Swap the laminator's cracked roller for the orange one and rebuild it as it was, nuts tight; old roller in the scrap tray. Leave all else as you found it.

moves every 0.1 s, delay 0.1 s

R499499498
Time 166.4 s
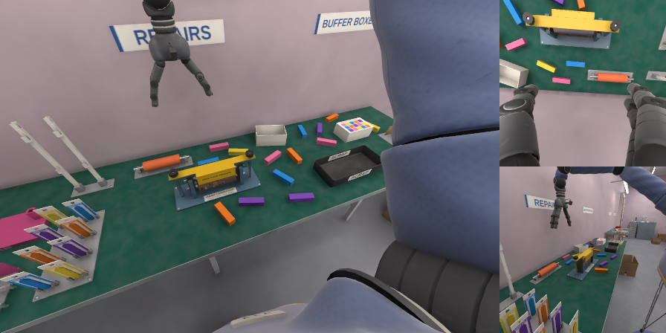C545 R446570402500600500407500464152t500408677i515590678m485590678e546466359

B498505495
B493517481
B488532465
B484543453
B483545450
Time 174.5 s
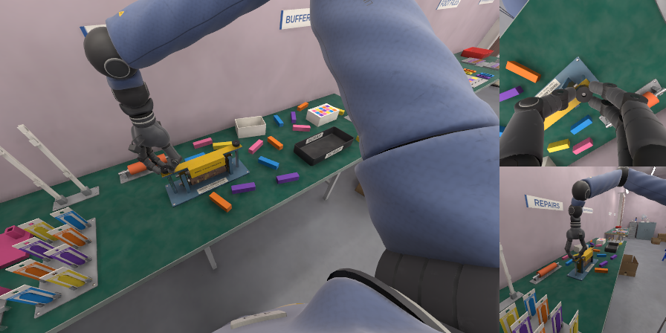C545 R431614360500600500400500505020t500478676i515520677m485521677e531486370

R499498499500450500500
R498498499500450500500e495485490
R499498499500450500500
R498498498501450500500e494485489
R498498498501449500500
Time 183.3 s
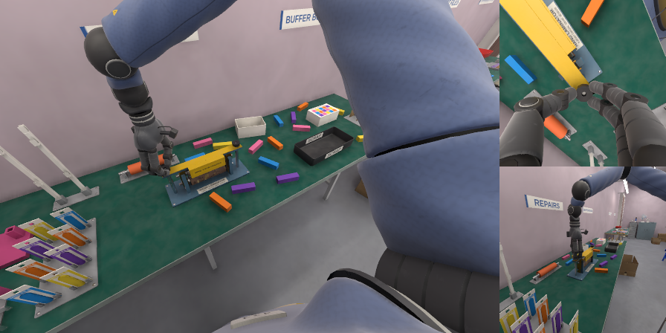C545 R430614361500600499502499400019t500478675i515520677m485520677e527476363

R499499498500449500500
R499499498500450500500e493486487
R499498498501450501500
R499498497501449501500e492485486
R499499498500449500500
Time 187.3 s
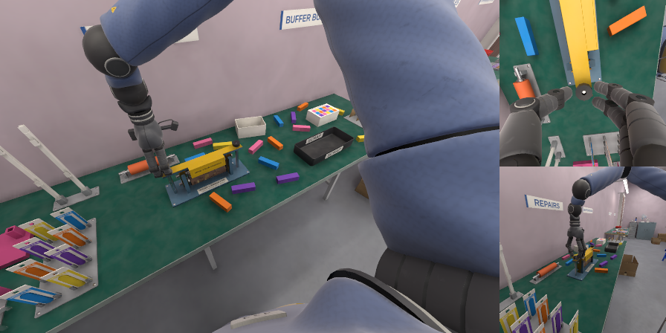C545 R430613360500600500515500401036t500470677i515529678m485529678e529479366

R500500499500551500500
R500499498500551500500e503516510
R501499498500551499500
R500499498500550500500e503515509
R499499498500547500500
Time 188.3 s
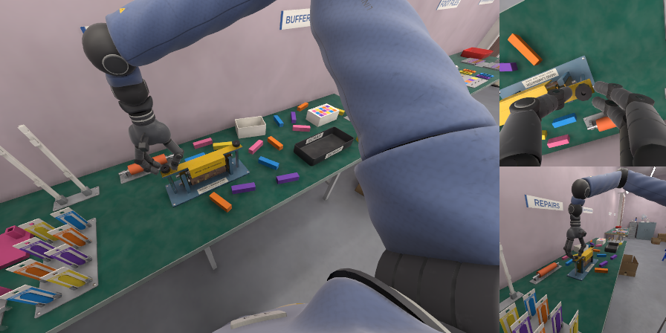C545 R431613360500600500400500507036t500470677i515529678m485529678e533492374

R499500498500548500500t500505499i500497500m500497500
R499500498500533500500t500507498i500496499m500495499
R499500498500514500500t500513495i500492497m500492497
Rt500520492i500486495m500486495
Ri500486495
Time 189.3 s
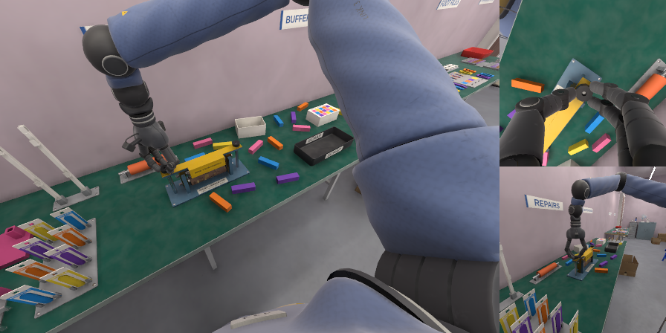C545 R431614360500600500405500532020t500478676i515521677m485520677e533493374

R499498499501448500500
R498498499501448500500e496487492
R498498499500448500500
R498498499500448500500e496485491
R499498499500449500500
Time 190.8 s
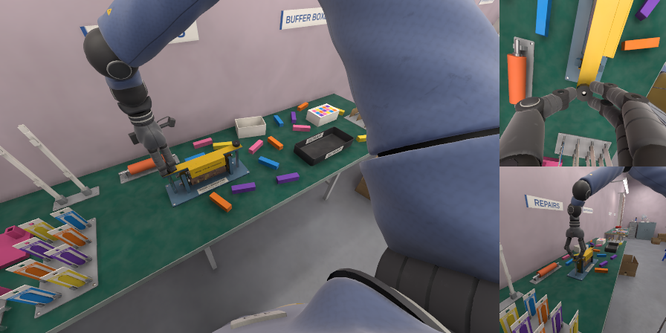C545 R430614360500600500579500439020t500478676i515521677m485520677e524469358

R500498498500449500500
R500498498501449501500
R500498498501449501500e491487486
R500498498500448500500
R500498498500448500500e489487483
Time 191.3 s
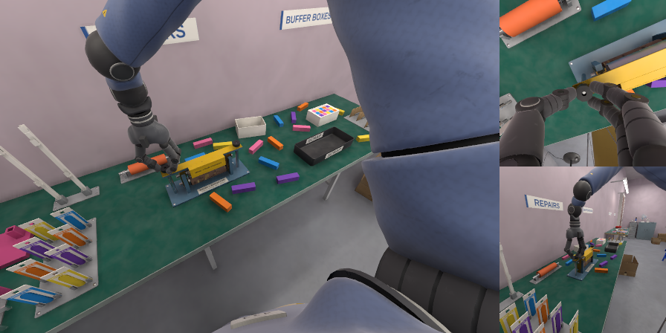C545 R430614360500600500596500527020t500478676i515521677m485520677e519461349

R500498499500448500500
R501498499501447501500
R500498499500446501500e489488483
R500498499500446500500t500512495i500492497m500492497
R500498499500446500500t500502500i500498500m500499500
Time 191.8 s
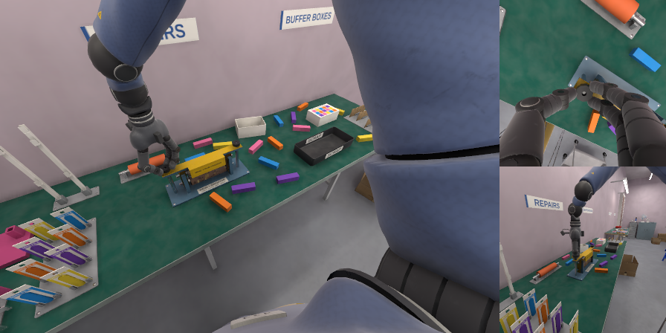C545 R430614360500600500542500591020t500478676i515521677m485520677e515455341

R500498499500452500500t500499500i500501500m500501500e488491484
R500498499500470501500t500498500i500502500m500502500
Rt500497500i500503500m500503500
Rt500495500i500505500m500505500
Rt500495500i500505500m500506500
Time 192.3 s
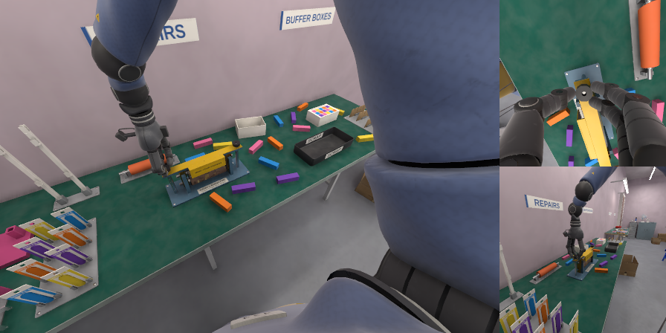C545 R430613360500600500478500597026t500475676i515524677m485523677e511451334

R499499498500502499500t500496500
R499499498500519499500m500503501
R499499499500540500500i500501501
R499499500500551500500e518519530
R499498499500552500500e520523534
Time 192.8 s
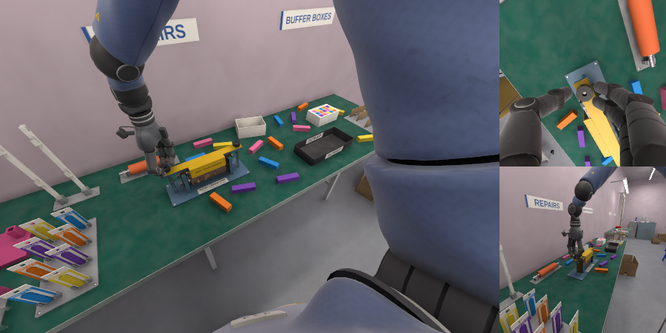C545 R430613360500600500515500599036t500470677i515529678m485529678e515455341

R499498499500551499500
R498498499500551499500
R498499499500551500500
R498499499500551500500e508517517
R499499499500551500500
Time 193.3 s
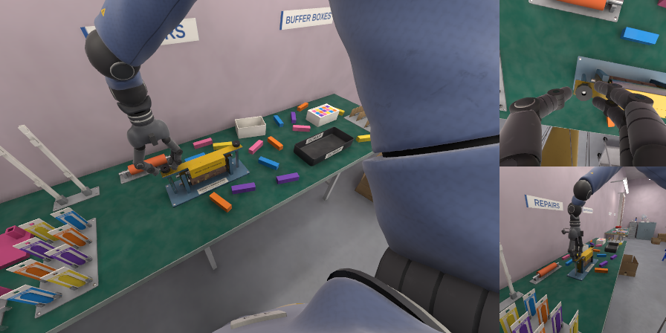C545 R430613360500600500588501547037t500470677i515529678m485529678e522464353

R499499499500552499500
R499499500500551499500e506517516
R499499500500551500500
R500499499500551500500e506516514
R500499499500551500500
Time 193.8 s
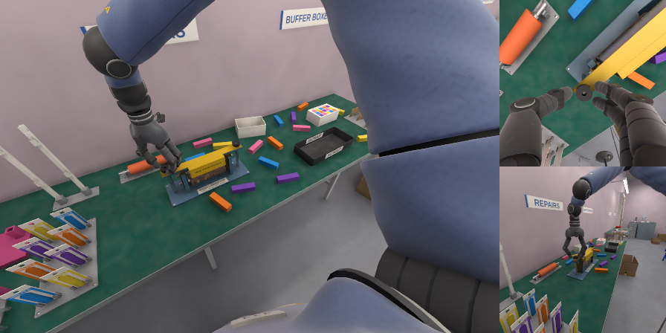C545 R430613360500600500590500456037t500470677i515529678m485529678e526472360

R500499500500551499500e504517513
R500500499500551499500
R500499499500551500500e505517513
R500499499500551500500
R500499499500551500500e505516511
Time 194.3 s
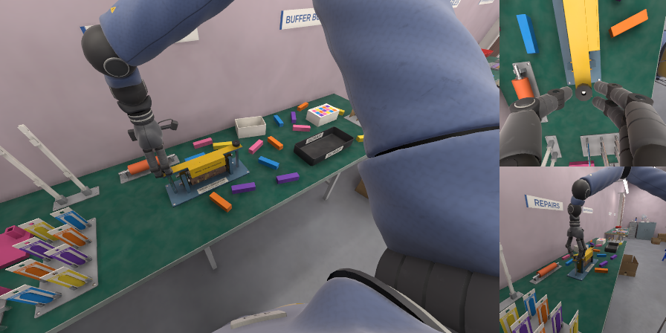C545 R430613360500600500528500404037t500470677i515529678m485529678e529479366

R500500498499552500500
R500499499499551500500e504516510
R500499499500551500500
R500499498500550499500
R500499497500548499500e501510506
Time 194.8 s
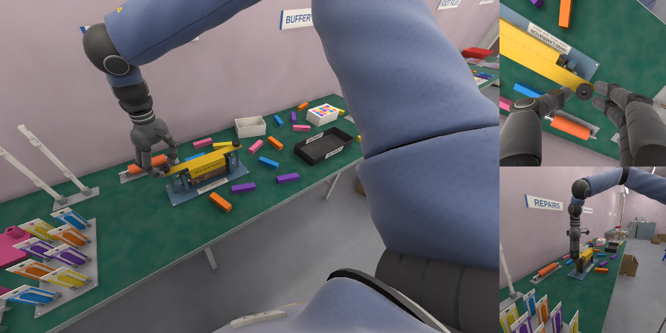C545 R430613360500600500432500426037t500470677i515529678m485529678e532488372

R500499498500546500500e501503502
R500499498500545500500
R500500498499547500500e503514508
R500501498499550500500t500504500i500495500m500495500
R499500498500550500500t500511500i500489500m500489500e502516508
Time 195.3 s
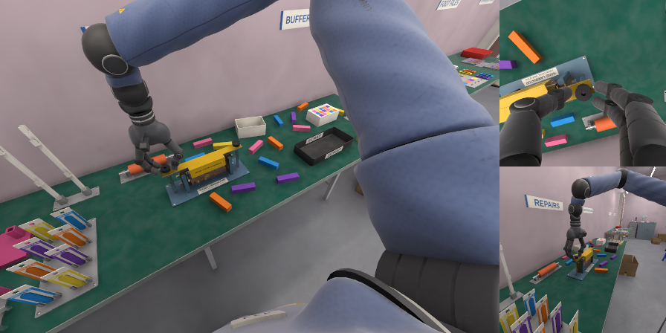C545 R431614360500600500400500503036t500470677i515529678m485529678e533493375

R499500498500549500500t500505499i500495499m500496499
R499500498500537500500t500502500i500497500m500497500e500511505
R499500498500518500500t500504499i500497499m500497499
R499499498t500512496i500491497m500491497
Rt500520493i500485495m500485495
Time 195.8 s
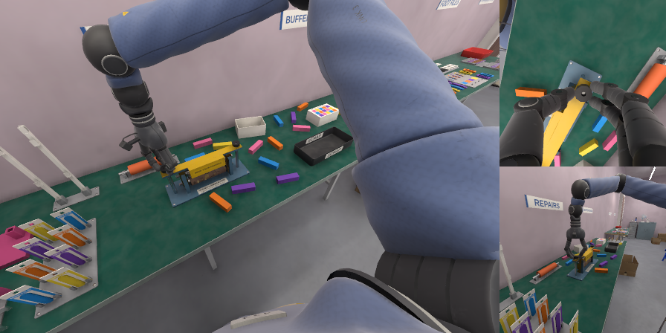C545 R430614360500600500420500560023t500476677i515521678m485521678e533497376

hold
R499498499500487500500t500514495i500489497m500490497
R499498500500468500500
R499499500501455500500t500515494i500489496e498489494
R499499500501450500500t500517493i500487495m500488496
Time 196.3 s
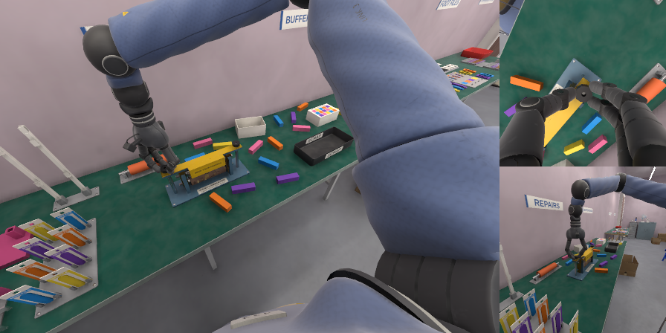C545 R430614360500600500403500526020t500478676i515520678m485520677e533494375

R499498500501449500500t500519492i500485494m500486495e496486492
R499498500500449500500t500520491
R499498500500449500500e497486492
R499498500500449500500m500486495
R498498499501448500500
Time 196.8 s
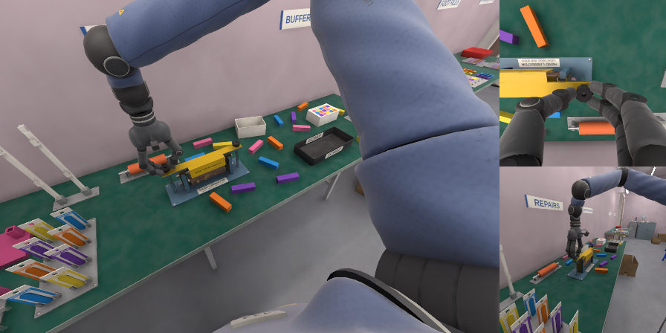C545 R430614360500600499422500438019t500478676i515520678m485519677e531487371

R498498499501449500500e495486491
R498498499501449500500
R498498499501449500500e495485490
R499498499500448500500e494485489
R499498499500449500500
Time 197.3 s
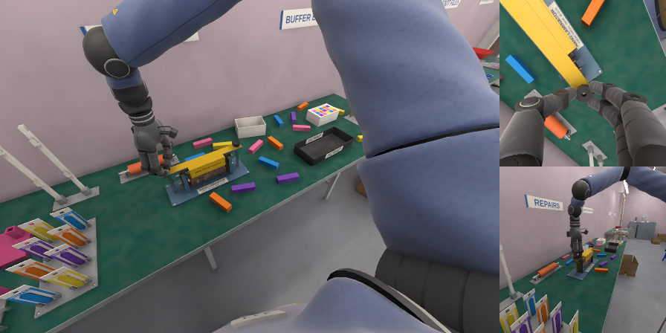C545 R430614360500600500504500400019t500478676i515520677m485519677e528478365

R499498498500449500500e494486489
R499498498501449501500
R499498498501449501500e493485488
R499498498501448500500
R499498498501449500500e491486486
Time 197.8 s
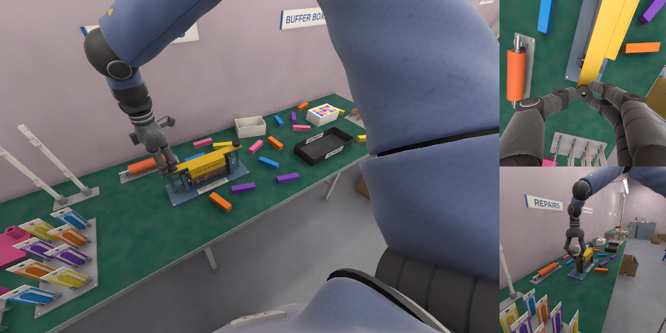C545 R430614360500600500582500443019t500478676i515520677m485519677e524470359

R499498498500449500500
R500498498500449500500e492486486
R500498498500449501500
R500498497500449501500e491486485
R500498498500448501500
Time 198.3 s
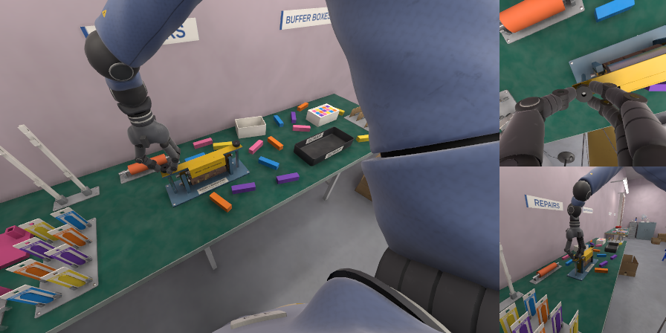C545 R430614360500600500595500532019t500478676i515520677m485519677e520462350

R500498498501448500500
R500498498501448500500e489488484
R501499498500448501500e489488483
R501498498500447501500t500515494i500488496m500489496
R501498498500447500500t500505498i500496499m500496499
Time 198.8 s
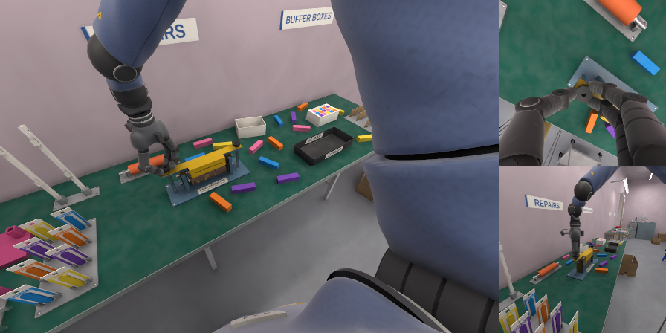C545 R430614360500600500528500596019t500478676i515520678m485519677e515455341

R501498499500449500500t500499500i500501500m500501500
R500499499500464500500t500498500i500502500m500502500e491494488
R500499498500484500500t500497500i500503500m500503500
Rt500496500i500504500m500504500
Rt500495500i500507500m500508500
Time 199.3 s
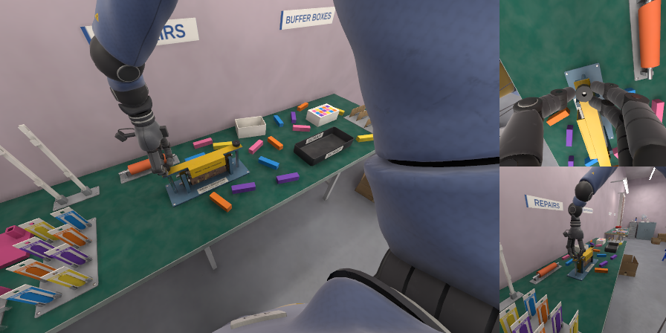C545 R430614360500600500477500597027t500474676i515524678m485523678e511451335

R499499499500502500500
R499498499500518500500i500504500m500504500
R499497499500538500500t500499500i500501500
R499497499500549500500e519521532
R499498499500552500500
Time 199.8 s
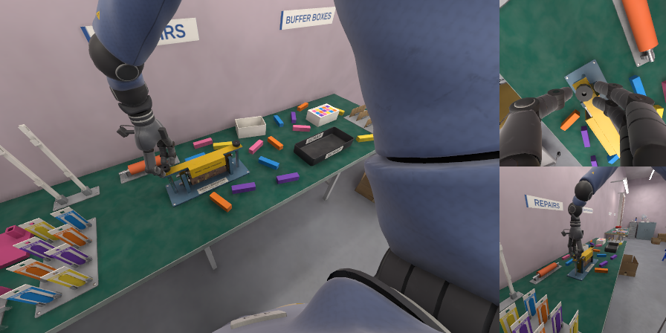C545 R430613360500600500522500598036t500470676i515529678m485529678e516455342

R499499500500551500500
R498498499500551500500
R498498498500551500500
R498499499500551499500
R499500500499551499500e506518517
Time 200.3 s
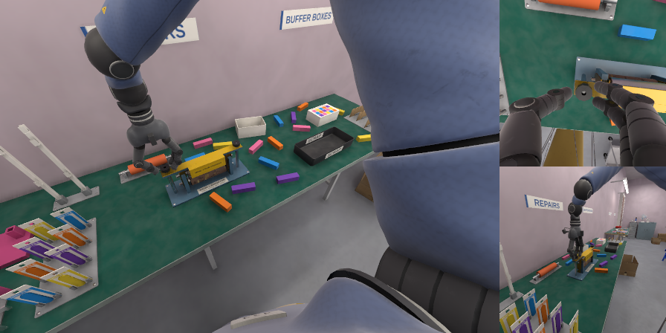C545 R430613360500600500591500540037t500470676i515529678m485529678e523465353

R499499500500551500500
R500499500500551500500
R499499499500551500500e506517515
R499499499500551500500
R499499499500551499500
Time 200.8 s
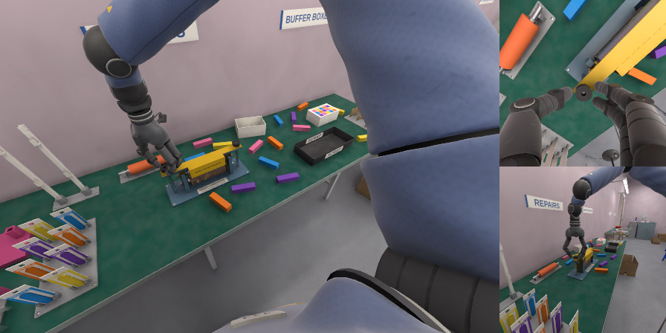C545 R430613360500600500587500451037t500470676i515529678m485529678e527472361

R500499499500551499500e505517514
R500499500500550500500
R500499499500551500500e505516512
R500499499500551500500
R500499499500551500500e504516511
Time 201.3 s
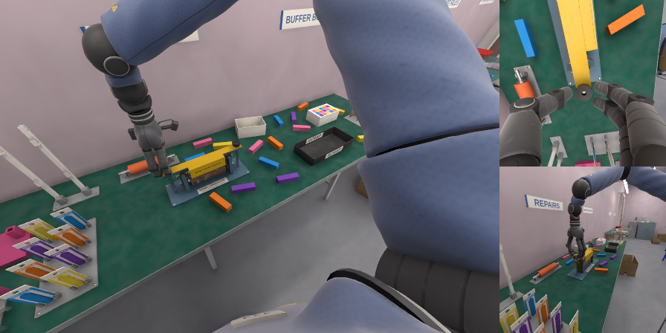C545 R430613360500600500512500401037t500470676i515529678m485529678e530481367

R500499499499551500500
R501499498499551500500e503516510
R501500499500550499500
R500499498500550499500e501513507
R500500498500548500500e501508504
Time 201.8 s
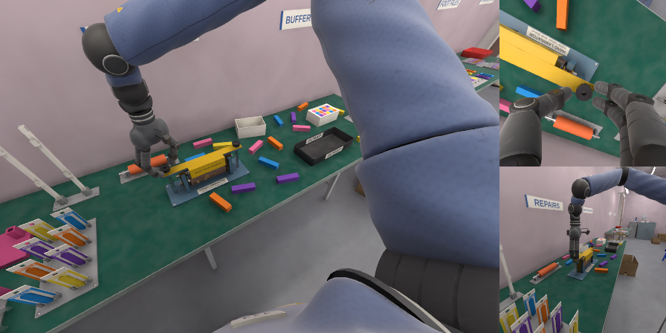C545 R430613360500600500428500430037t500470676i515529678m485529678e532488372

R499499498500545500500e501506503
R500500498500545500500t500505500i500494500m500495500
R500501498499548500500t500508500i500492500m500492500e501516508
R500501498499547500500t500506499i500495499m500496499
R499499499500532500500t500503500i500496500m500496500
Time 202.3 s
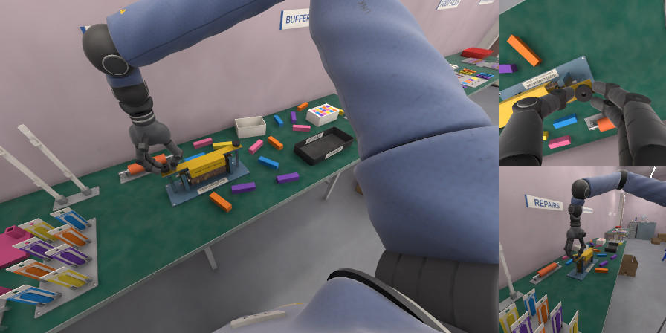C545 R431614360500600500400500507025t500476676i515523678m485523678e533493375

Rt500498500i500495500m500496500
R499499498i500500501
R499499498500500500500i500502500m500496500
Rt500505499i500496499m500498499
R500499499500498500500t500510497i500492497m500495498
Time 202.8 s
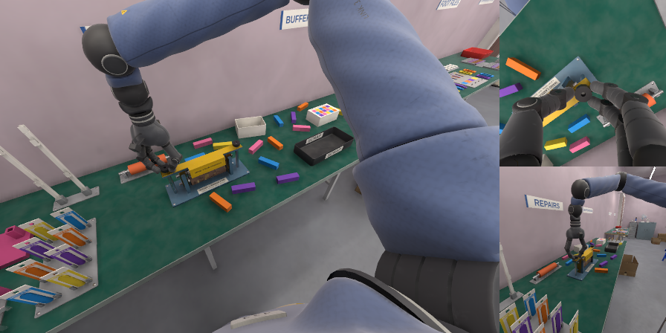C545 R430614360500600500402500519024t500474676i515522678m485520678e533495375

R500499499501482500500t500510497m500495498
R500499499501463500500t500510496i500492497m500493497e497490494
R499498499500452500500t500512496i500490497m500491497
R499498500500449500500t500514495i500489496m500490496e496486492
R499498500500449500500t500516494i500487496m500488496
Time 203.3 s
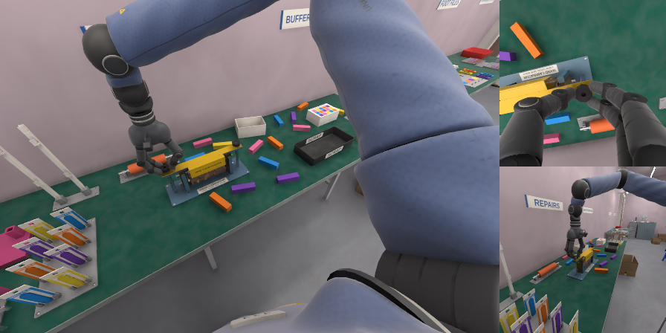C545 R430614360500600500409500458020t500477676i515520677m485519677e532489373

R499498499501449500500t500518493i500486495m500487495
R499498499501449500500t500518493i500485495m500486495e495486491
R499498499501449500500t500519493
R499498499500449500500m500485495e494485490
R499498499500448500500
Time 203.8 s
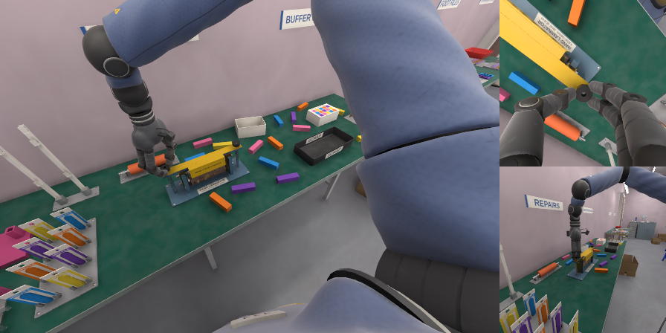C545 R430614360500600500480500402019t500478676i515520678m485519677e530482368

R499498499501448500500e494485489
R499498498501449500500
R499499498500449500500e494486489
R499499498500449501500
R499498498501449501500e493486488
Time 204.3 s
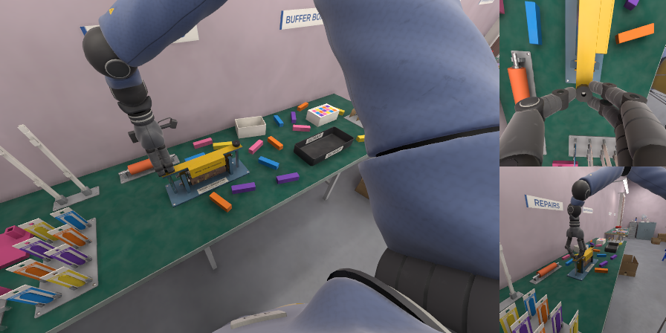C545 R430614360500600499567500426019t500478676i515520678m485519677e527473361

R499498498501448500500
R499499498501449500500e491486486
R499498498500449500500
R500498498500449500500e492486486
R500499498500448501500
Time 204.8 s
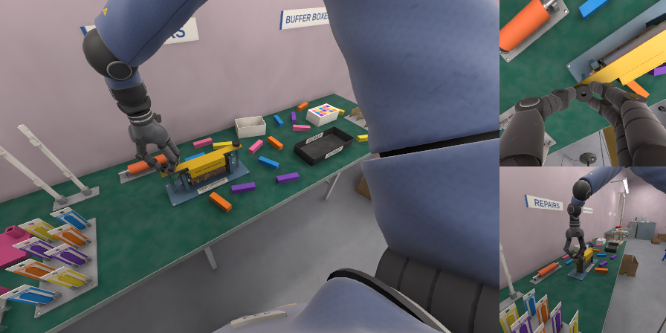C545 R430613360501600500599499510019t500478676i515519678m485519677e522465353

R500499498500449501500e492487486
R500498498500449500500
R499497498501449500500
R499497499500448501500e491487483
R500496499500448501500
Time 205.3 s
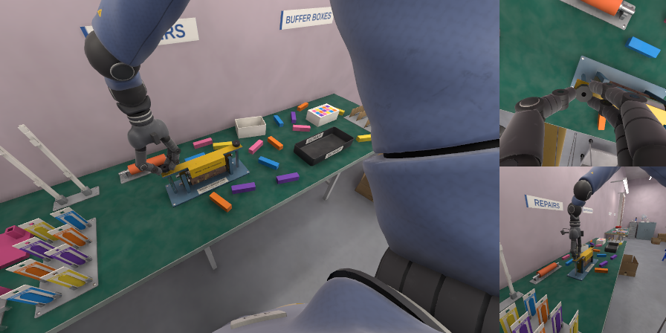C545 R430613360500600500551500586019t500478676i515520678m485519677e517457344

R501495498500447500500
R501495498500459500500
R500497499500479500500
hold
Rt500516493i500486495m500487495
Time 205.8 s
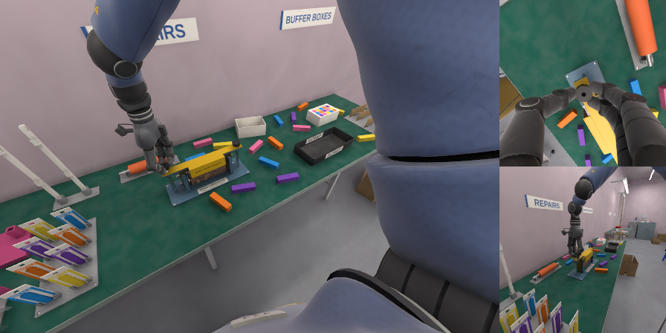C545 R430612360500600500496500600019t500478676i515520678m485519677e514453338

Rt500512495i500489496m500490496
R499495499
R499487499t500513495e511502508
R499480498500503500500e518505514
R498478496500507500500e519507516
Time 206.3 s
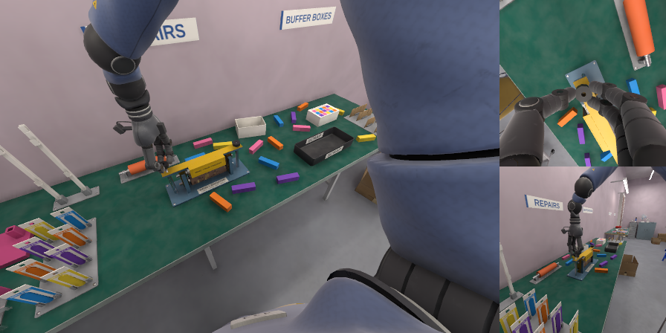C545 R430607360500600500498500600020t500477676i515520678m485519677e519453341

R493484492500517500500e511510515
R487494486500531500500e500515515
R483506482500541499500t500514495
R482513481500546499500t500516494i500487495m500488496
R482516481500547500500t500519492i500484494m500486495
